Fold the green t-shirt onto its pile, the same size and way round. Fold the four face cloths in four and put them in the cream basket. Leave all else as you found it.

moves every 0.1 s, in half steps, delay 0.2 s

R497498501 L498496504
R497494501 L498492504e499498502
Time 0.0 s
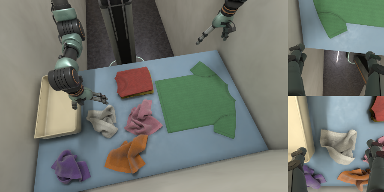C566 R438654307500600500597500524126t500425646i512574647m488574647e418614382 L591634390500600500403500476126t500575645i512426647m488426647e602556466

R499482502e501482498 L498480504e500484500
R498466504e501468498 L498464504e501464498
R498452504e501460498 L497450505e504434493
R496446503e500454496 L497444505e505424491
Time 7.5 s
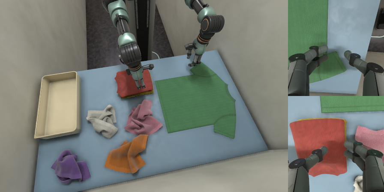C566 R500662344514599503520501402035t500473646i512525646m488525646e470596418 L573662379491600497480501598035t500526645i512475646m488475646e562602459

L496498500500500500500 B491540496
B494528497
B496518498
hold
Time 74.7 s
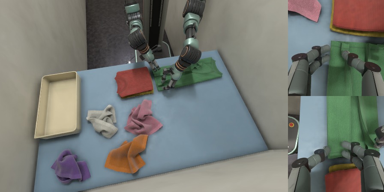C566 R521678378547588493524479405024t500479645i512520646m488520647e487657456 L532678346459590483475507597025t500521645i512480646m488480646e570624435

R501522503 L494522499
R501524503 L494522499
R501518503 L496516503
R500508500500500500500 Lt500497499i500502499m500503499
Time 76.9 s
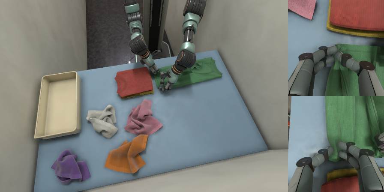C566 R522685377547588493524480405007t500487645i512511647m488512646e487657457 L529686346459590482475508597000t500506640i512495643m488492644e570622434

Rt500505500i500495500m500501500 Li500514494m500518492
Rt500506499i500494499 Lt500482489i500514493
Rt500501499i500493499
Rt500505498i500495498m500498500 Lt500481489i500514493
Rt500516492i500486493m500489496
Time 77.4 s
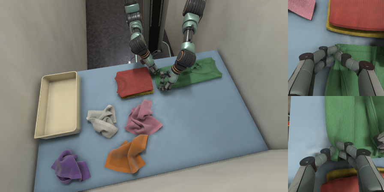C566 R522685377547588493524479405002t500491647i512508648m488512646e487657457 L529686346459590482475508597000t500506641i512495643m488492644e570623434

Rt500527484i500479488m500481492
Rt500531480i500475485m500477489 Li500515493m500519491
hold
Ri500476486
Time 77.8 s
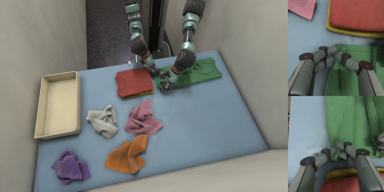C566 R522685377547588493524479405000t500493646i512506647m488511646e487657457 L529686346459590482475508597000t500505641i512494643m488492644e570622434

R498492504t500527482e499486497 L502490505e501488498
R498474504e499470497 L502472505e501470498
R501458503e500456496 L500456504t500480488e501458498
R501450503e500454496 L500448504i500515492e500456500
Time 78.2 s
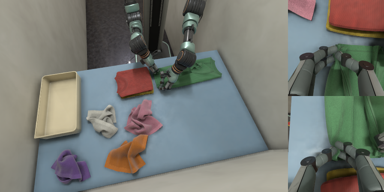C566 R521684377547588493524480405000t500494645i512506647m488509645e487656457 L529684346459590482475508597000t500506641i512495644m488492645e570622434

R501452503e500456496 L502452505e501456498
R501464503e499458497 L502466505e503452495
hold
L501494503
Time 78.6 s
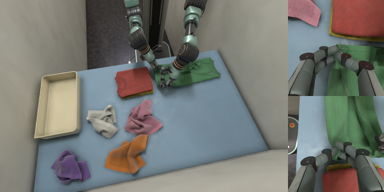C566 R521675377547588494524480405000t500494645i512506647m488509645e487648456 L529675347459590482475508597000t500505641i512495644m488492645e570614435

hold
hold
hold
hold
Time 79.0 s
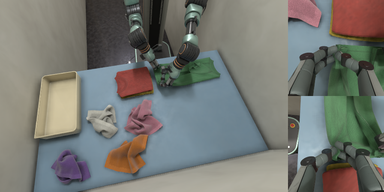C566 R522674377547588494524480405000t500494645i512506647m488509645e487645457 L529674346459590482475508597000t500505641i512495644m488492645e570610434

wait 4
R499494502 L502494505
R499484502e498484495 L502484505e502484496
R501470503e498468495 L501470503e502464496
R501456503e500458496 L501454503e502454496
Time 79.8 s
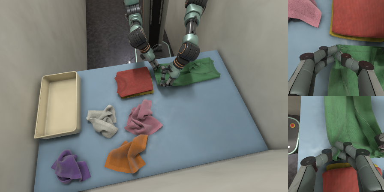C566 R521673377547588494524480405000t500494645i512506647m488509645e487645457 L529673347459590482475508597000t500505641i512495644m488492645e570611435

R501446503e499454493 L502444505e500458500
R501448503e499454493 L502448505e501456498
R501454503e498456495 L502454505e502454496
R499456502e498456495 L502456505e502452496
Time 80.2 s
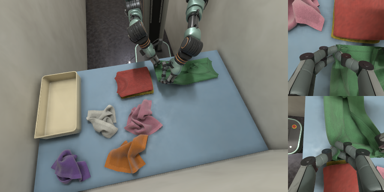C566 R522664377547588494524480405000t500494645i512506647m488509645e487637456 L529663346459590482475508597000t500505641i512495644m488492645e570604435

R499456502e498456495 L503456504e502452496
R501460503e500456496 L500460504e502452496
R501462503e499456497 L500460504e503450495
R501468503e498458499 L500468504e504448493
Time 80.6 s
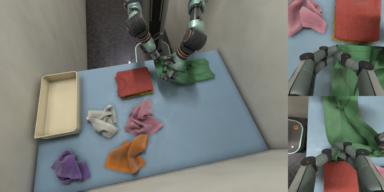C566 R521655377547588494524480405000t500494645i512506647m488509645e487628456 L529655346459590482475508597000t500505641i512495644m488492645e570595435

Re496474498 L503482504e504464493
hold
hold
hold
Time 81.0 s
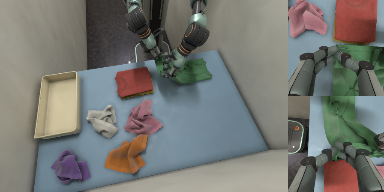C566 R521650377547588494524480405000t500494645i512506647m488509645e487621457 L529650347459590482475508597000t500505641i512495644m488492645e570587434

hold
R501496503
hold
B501496500
B502485500
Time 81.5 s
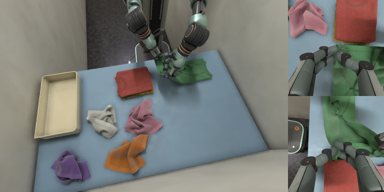C566 R521650377547588494524480405000t500494645i512506647m488509645e487621457 L529650346459590482475508597000t500505641i512495644m488492645e570587434

B504471500
B506457501
R487498500501500498500 B507447501
B508440500
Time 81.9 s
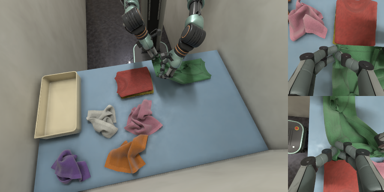C566 R515650375546588493525480405000t500494645i512506647m488509645e481621456 L523650345459589482475508597000t500505641i512495644m488492645e564587433

R496498503 B508439500
B508442500
B507449501
B506457500
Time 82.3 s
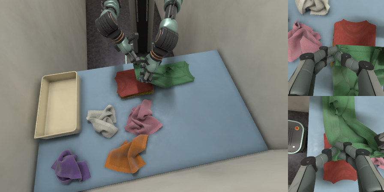C566 R489650369547588494524480405000t500494645i512506647m488509645e457621450 L496650339460590482475508597000t500505641i512495644m488492645e540587428

B504470500
B502484500
hold
hold
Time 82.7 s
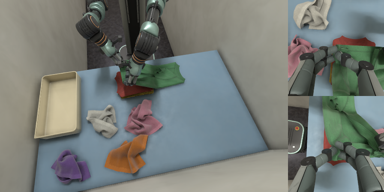C566 R472650366547588494524480405000t500494645i512506647m488509645e439621446 L480650336460590482475508597000t500505641i512495644m488492645e522587424

hold
hold
hold
hold
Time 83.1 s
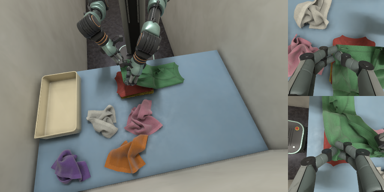C566 R474650366547588494525480405000t500494645i512506647m488509645e438621446 L482650336459589482475508596000t500505641i512495644m488492645e521587424

hold
hold
hold
hold
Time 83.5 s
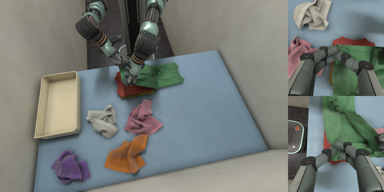C566 R473650366547588494525480405000t500494645i512506647m488509645e438621446 L480650336459590482475508596000t500505641i512495644m488492645e521587424

hold
hold
R501504503e499504497 L500504504e502500496
R501518503e499520497 L502518505e502514496
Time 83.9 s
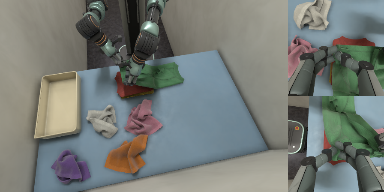C566 R473650366547588494525480405000t500494645i512506647m488509645e438621446 L481650336459590482475508596000t500505641i512495644m488492645e521587424

R501536503e499534497 L502534505e502528496
R499548502e498542499 L503546504e504532493
R499550502e498542499 L501548503e504530493
R499544502e499540497 L501544503e503532495
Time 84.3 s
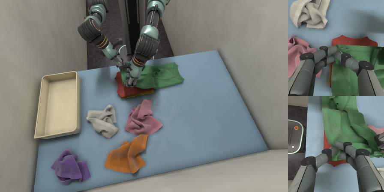C566 R473656366547588494525480405000t500494645i512506647m488509645e438625446 L481656336459590482475508596000t500505641i512495644m488492645e521591424

R501538503e500540496 L500538504e502536496
R501528503e501540494 L502526505e500542500
Re501524494 L502512505e500530500
L500500504
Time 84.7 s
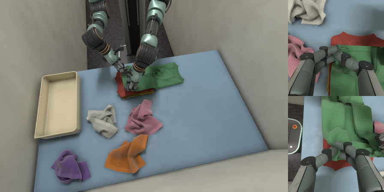C566 R473665366547588494525481405000t500494645i512506647m488509645e438634446 L481665336459590482475508596000t500505641i512495644m488492645e521599423

hold
R501500503
hold
L503498504
